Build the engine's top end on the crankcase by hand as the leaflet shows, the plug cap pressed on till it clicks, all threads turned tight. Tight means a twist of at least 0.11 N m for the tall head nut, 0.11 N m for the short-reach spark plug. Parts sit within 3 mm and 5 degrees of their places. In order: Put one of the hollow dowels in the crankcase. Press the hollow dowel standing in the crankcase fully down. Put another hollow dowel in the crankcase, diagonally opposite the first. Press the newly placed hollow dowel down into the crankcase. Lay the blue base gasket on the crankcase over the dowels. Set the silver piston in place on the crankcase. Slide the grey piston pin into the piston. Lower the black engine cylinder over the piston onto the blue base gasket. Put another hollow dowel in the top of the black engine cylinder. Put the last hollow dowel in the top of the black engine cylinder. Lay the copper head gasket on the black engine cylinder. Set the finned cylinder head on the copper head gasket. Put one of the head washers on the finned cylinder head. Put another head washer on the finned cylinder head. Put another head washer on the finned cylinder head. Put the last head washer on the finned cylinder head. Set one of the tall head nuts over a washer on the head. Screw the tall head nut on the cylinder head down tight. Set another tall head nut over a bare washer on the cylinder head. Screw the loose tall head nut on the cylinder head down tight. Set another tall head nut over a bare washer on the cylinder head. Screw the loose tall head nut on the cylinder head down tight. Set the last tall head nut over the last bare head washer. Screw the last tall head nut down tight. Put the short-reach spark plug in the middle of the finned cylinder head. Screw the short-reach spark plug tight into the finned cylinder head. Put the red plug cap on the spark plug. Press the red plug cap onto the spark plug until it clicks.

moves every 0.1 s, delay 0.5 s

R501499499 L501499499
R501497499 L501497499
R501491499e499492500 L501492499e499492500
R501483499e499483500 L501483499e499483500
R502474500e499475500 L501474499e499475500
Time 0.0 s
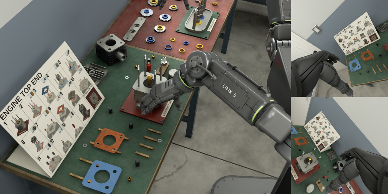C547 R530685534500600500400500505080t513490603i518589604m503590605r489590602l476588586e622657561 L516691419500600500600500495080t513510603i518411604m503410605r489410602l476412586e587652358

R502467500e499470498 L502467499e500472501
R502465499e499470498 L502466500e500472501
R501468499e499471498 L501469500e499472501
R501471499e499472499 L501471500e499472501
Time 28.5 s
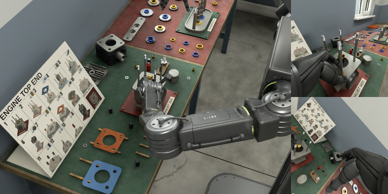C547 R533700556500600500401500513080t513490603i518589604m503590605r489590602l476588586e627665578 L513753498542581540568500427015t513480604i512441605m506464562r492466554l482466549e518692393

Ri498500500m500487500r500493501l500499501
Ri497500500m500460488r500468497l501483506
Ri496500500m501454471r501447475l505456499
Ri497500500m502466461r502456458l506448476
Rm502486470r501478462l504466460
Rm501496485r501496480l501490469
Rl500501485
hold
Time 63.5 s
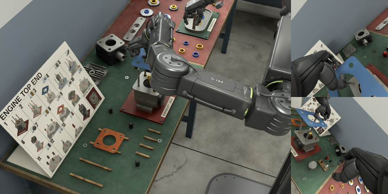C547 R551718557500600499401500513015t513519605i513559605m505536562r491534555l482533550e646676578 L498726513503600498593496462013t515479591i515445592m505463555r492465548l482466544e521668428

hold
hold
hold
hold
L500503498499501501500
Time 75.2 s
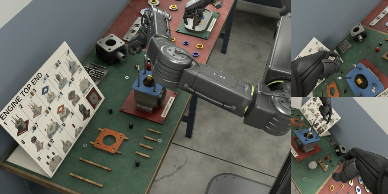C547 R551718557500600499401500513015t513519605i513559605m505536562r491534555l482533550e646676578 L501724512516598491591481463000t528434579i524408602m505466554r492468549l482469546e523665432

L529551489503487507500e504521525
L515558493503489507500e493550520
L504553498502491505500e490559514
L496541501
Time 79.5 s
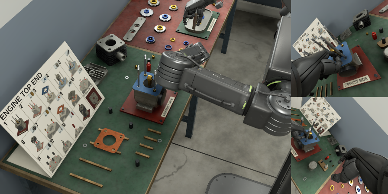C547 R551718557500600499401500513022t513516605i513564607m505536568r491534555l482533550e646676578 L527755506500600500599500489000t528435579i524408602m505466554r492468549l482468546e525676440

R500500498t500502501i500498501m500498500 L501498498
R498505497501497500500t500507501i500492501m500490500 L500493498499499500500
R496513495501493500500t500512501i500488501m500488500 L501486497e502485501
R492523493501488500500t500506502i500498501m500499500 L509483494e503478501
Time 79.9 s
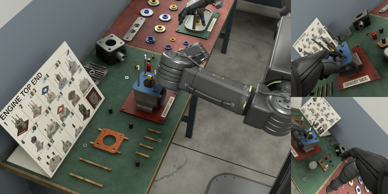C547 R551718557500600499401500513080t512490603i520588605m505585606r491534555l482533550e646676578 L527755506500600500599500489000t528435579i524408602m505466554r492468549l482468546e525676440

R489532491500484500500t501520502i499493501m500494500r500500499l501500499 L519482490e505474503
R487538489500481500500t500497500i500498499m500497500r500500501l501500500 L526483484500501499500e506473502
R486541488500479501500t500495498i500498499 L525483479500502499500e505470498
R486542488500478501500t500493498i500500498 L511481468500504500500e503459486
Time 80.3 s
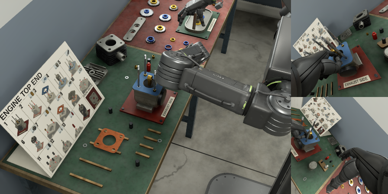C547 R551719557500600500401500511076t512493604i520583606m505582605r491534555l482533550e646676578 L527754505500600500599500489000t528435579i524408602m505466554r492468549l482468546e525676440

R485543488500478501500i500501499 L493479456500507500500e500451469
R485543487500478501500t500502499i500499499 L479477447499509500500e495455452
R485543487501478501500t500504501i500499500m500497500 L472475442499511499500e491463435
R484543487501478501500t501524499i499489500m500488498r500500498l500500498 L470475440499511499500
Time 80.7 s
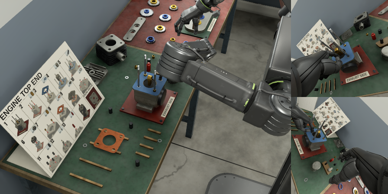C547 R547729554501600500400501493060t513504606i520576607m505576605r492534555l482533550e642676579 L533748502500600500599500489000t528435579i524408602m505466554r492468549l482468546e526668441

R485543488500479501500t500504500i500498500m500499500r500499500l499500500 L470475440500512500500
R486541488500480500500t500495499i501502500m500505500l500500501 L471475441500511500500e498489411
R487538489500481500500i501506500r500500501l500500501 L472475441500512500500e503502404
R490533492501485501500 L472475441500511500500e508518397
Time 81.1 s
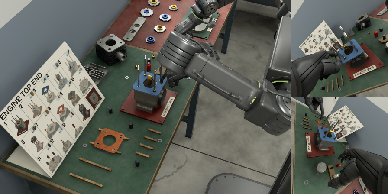C547 R542743551500600500405500468062t513501605i520576605m505576605r492534556l483533550e632676579 L531741489500600500598500481000t528435579i524408602m505466554r492468549l482468546e526654433

R494527494m500501500 L471476441500511500500e515532395
R498518496501495501500 L470476441499511500500e524541399
L470476440499512500500e533544410
L470476440499512500500e540541421
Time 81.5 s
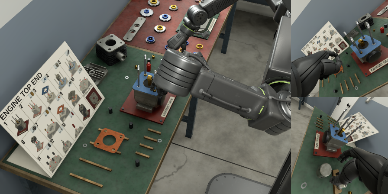C547 R537758547500600500416500446055t513506605i520574606m505574605r492533556l482533550e621680579 L521733470500600500595500468000t528435579i524408602m505466554r492468549l482468546e524646406

R501500500500500500500 L470476440500511501500e543538435
L471477442500511501500
L473479447500510501500
L479490459499508500500
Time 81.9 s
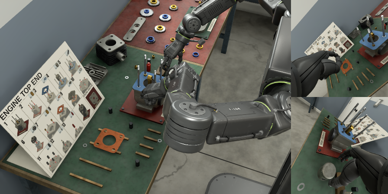C547 R534766545500600500422500438061t513503605i520576606m505576605r492534556l482533550e614685577 L512726453500600500591500458000t528435579i524408602m505466554r492468549l482468546e528654372

L487502473499506500500
L494507486
hold
hold
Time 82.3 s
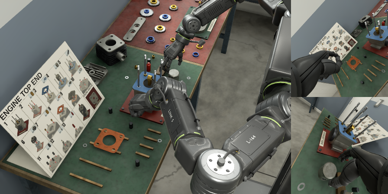C547 R535767545500600500422500437061t513502605i520576606m505576605r492534556l482533550e614686577 L502718434500600500584500447000t528435579i524408602m505466554r492468549l482468546e542667348

hold
L501500500
hold
hold
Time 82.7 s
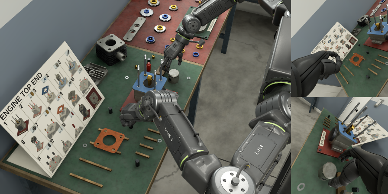C547 R534767545500600500422500437061t513502605i520576606m505576605r492534556l482533550e613686577 L497717423501600500580499440000t528435579i524408602m505466554r492468549l482468546e549673342

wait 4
R503505497500501500500
R505511495499502500500
R505516495499503500500
R504518496
R503517497
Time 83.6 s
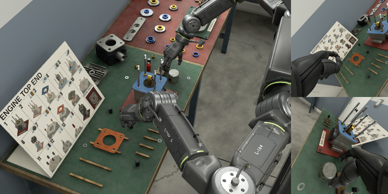C547 R534767545500600501422500437061t513502605i520576606m505576605r492534556l482533550e613686577 L496718423500600499580499440000t528435579i524408602m505466554r492468549l482468546e549673341

R502514498
R501509500
R501505500
hold
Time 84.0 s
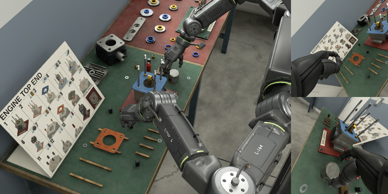C547 R535769544500600500421500439061t513502605i520576606m505576605r492534556l482533550e613687577 L496718423500600499580499440000t528435579i524408602m505466554r492468549l482468546e549673341

hold
hold
Rt500502500i500499500m500497500
Rt500505500i500496500m500495500
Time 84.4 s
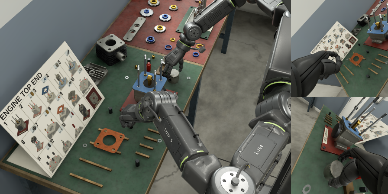C547 R536775544500600500420500439061t513502605i520576606m505576605r492534556l482533550e612689576 L496718423500600499580499440000t528435579i524408602m505466554r492468549l482468546e549673341

Rm500495500
Rt500504500i500496500m500495500
Rt500504500i500496500m500495500
Rt500504500i500496500m500495500
Rt500504500i500496500m500495500
Rt500499500i500496500m501500500
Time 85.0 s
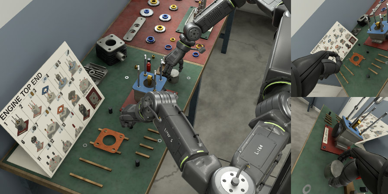C547 R536775544500600500420500439059t513503605i520576606m505575605r492534556l482533550e612690576 L496718423500600499580499440000t528435579i524408602m505466554r492468549l482468546e549673341

Ri500495500m500501500
Ri500498500
Rt500507499i499497499m500496499r500500499
Rt500515499i499494499m500492499r500500497l500500498
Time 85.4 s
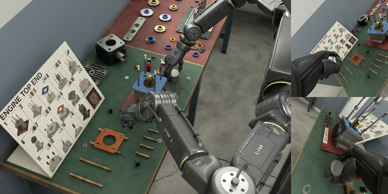C547 R536775544500600500420500439047t513509605i520569606m505568605r492534556l482533550e612690576 L496718423500600499580499440000t528435579i524408602m505466554r492468549l482468546e549673341

Rt501520497i499491498m500490498l501500498
Rl501500498
Rt501519497i499489499m500490498r500500498l501500498
Rr500500498
Rr500500498l500500498
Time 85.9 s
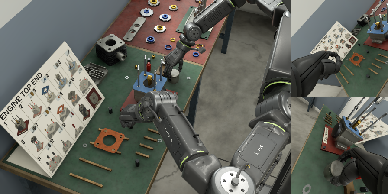C547 R536775544500600500420500439045t513509604i520566605m505567605r492534555l482533550e612690576 L496718423500600499580499440000t528435579i524408602m505466554r492468549l482468546e549673341

hold
Ri499490498r500500498l500500498
R501494500
R501484500
R500473498500502500500r500501498l500501499
R498465496500506500500e504477503
R495459491500511500500e501475501
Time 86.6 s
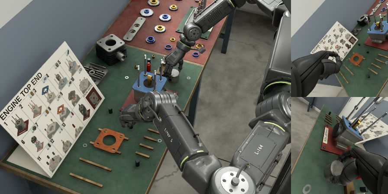C547 R536775544500600500420499439043t513510604i520565606m505566605r492534551l482533546e612690576 L496718423500600499580499440000t528435579i524408602m505466554r492468549l482468546e549673341

R491454488500517500500e503478502
R489450485500521500500r500501499l500501499
R488448484500524500500
R488447483500525500500
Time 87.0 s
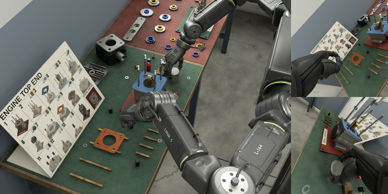C547 R536773544500600500420499440043t513510605i520565605m505566605r492533549l482533545e613688577 L496718423500600499580499440000t528435579i524408602m505466554r492468549l482468546e549673341

R487447483500525501500
R487447483500525501500
R487447483500525501500e484480494
R488448482499525500500e479476491
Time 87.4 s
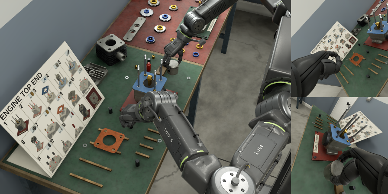C547 R533758540500600500412500453043t513510605i520565605m505566605r492535548l482534544e615680577 L496718423500600499580499440000t528435579i524408602m505466554r492468549l482468546e549673341

R487447482499525500500
R487451481500525500500
R484456478500525501500e467472482
R480466473500525501500e459471475
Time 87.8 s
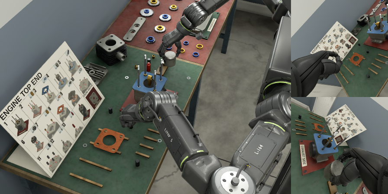C547 R529741535500600500402500479043t513510605i520565605m505566605r492535547l482535543e613675577 L496718423500600499580499440000t528435579i524408602m505466554r492468549l482468546e549673341

R476476467500525500500e451471467
R472485462500524500500e447468458
R470491459500524500500e446467449
R473501464500520501500e454470449
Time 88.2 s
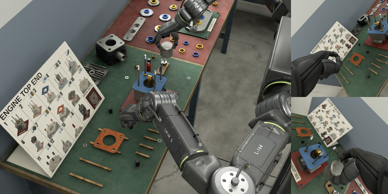C547 R524724529500600500400500508043t513510605i520565605m505566605r492535547l482535543e607667574 L496718423500600499580499440000t528435579i524408602m505466554r492468549l482468546e549673341

R481515474500515501500e464484459
R490530486e474501475
R497543495500504501500
R501547499
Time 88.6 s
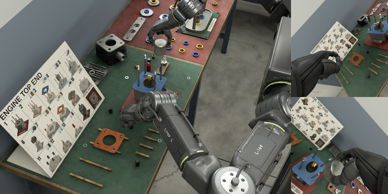C547 R517715520500600500406500535043t513510605i520565605m505566605r492535547l482535543e592658564 L496718423500600499580499440000t528435579i524408602m505466554r492468549l482468546e549673341

R502541500
R502529500
R501515500
R502506500500500500500
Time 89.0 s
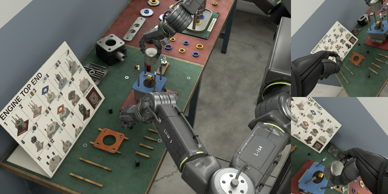C547 R509719510500600500415500552043t513510605i520565605m505566605r492535547l482535543e579651550 L496718422500600500580499440000t528435579i524408602m505466554r492468549l482468546e549673341

hold
hold
hold
hold
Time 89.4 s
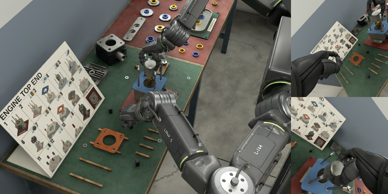C547 R509732509500600500415500553043t513510605i520565605m505566605r492535547l482535543e575658549 L496718423500600499580499440000t528435579i524408602m505466554r492468549l482468546e549673341

hold
hold
R502498501
hold
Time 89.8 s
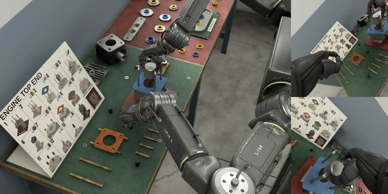C547 R509735509500600500415500553043t513510605i520565605m505566605r492535547l482535543e574659549 L496718422500600499580499440000t528435579i524408602m505466554r492468549l482468546e550673341

hold
hold
R501499501
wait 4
R501501501501500500500
R500504501502500500500
hold
hold
R501500500501500500500
hold
hold
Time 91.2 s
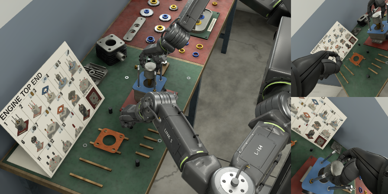C547 R509735509500600500415500553043t513510605i520565605m505566605r492535547l482535543e574659549 L496718422500600499580499440000t528435579i524408602m505466554r492468549l482468546e549673341

hold
R502500501
R502502501
R502504501
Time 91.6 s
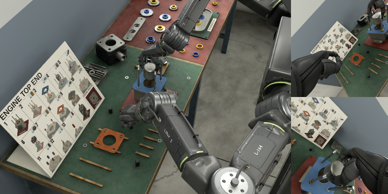C547 R508736510500600502416499553043t513510605i520565605m505566605r492535547l482535543e574660549 L496718422500600499580499440000t528435579i524408602m505466554r492468549l482468546e549673341

R501505500
R501505500e498501498
R501505500
R502505501
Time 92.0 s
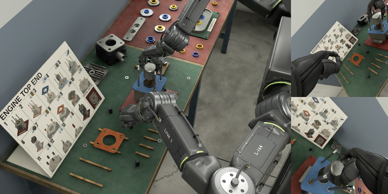C547 R508736510500600502416499553043t513510605i520565605m505566605r492535547l482535543e573660548 L496718422500600499580499440000t528435579i524408602m505466554r492468549l482468546e549673341

R502506501
R502506501
R501506501
R501506500
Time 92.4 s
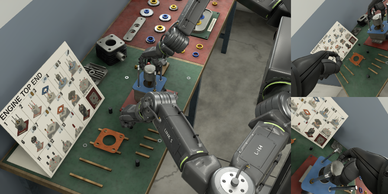C547 R508738510500600502415499553043t513510605i520565605m505566605r492535547l482535543e573661548 L496718422500600499580499440000t528435579i524408602m505466554r492468549l482468546e549673341

R501505500
R502505500
R502505501
R502506501
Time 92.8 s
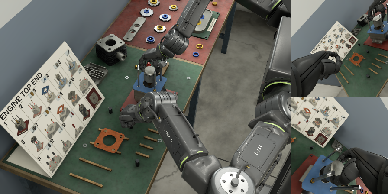C547 R508740510500600502415499553043t513510605i520565605m505566605r492535547l482535543e572662548 L496718422500600499580499440000t528435579i524408602m505466554r492468549l482468546e549673341

R501506500
R501505500
R501502500500499500500t502519497i499491499m499490497r499501500
hold
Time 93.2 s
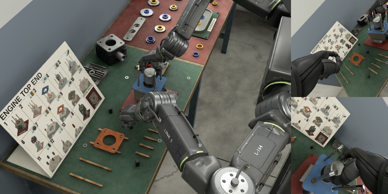C547 R508743510500600502416499553043t513510605i520565605m505566605r492535547l482535543e572663548 L496718422500600499580499440000t528435579i524408602m505466554r492468549l482468546e549673341

hold
hold
R501499501
hold
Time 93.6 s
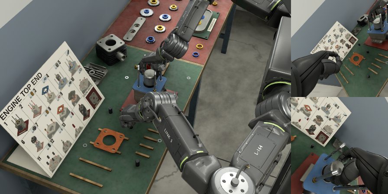C547 R508744510500600502415499553043t513510604i520565605m505566605r492535547l482535543e571664548 L496718422500600499580499440000t528435579i524408602m505466554r492468549l482468546e549673341

hold
hold
hold
hold
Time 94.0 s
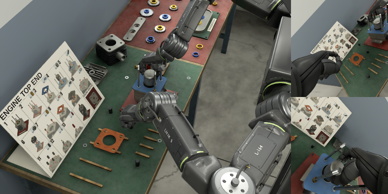C547 R508744510500600503415499553042t514510605i520565605m504565605r491536547l482535543e571665548 L496718422500600499580499440000t528435579i524408602m505466554r492468549l482468546e549673341

Rt500520497m501491498
hold
Rt499519497
Rt500509499i499496499m500496499
Rt501500500i499500500m499500500
Rt501499500i500501500m499501500
Rt501499500i500502500m500501500
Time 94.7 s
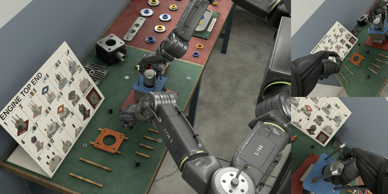C547 R508744510500600502415499553042t514510605i520565606m505565605r491536547l482535543e571664548 L496718422500600499580499440000t528435579i524408602m505466554r492468549l482468546e549673341

Rt500498500i500502500m500502500
Rt500497500i500503500m500503500
Rt499495500i500507500m500506500r500499503l500500502
Rt499498500l500499503
